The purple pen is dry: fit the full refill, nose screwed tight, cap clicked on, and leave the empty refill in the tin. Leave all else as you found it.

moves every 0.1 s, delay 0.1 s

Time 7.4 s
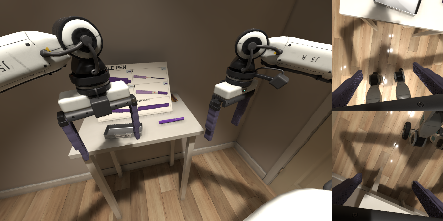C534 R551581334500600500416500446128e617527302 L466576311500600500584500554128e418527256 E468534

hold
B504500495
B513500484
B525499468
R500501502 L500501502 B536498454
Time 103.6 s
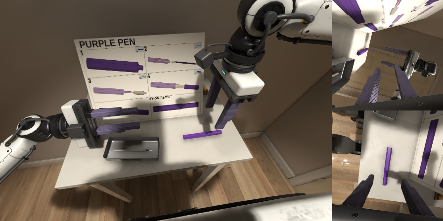C550 R539584311500600500484500599070e612520292 L483578304599500515494409541036e385586226 E492550

hold
hold
hold
hold
hold
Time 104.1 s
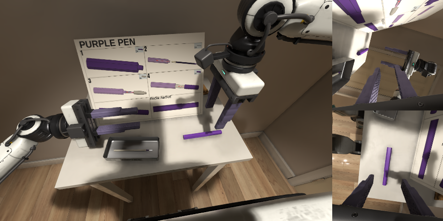C550 R539584311500600500484500599070e612520292 L483578304599500515494409541036e385586226 E492550

done
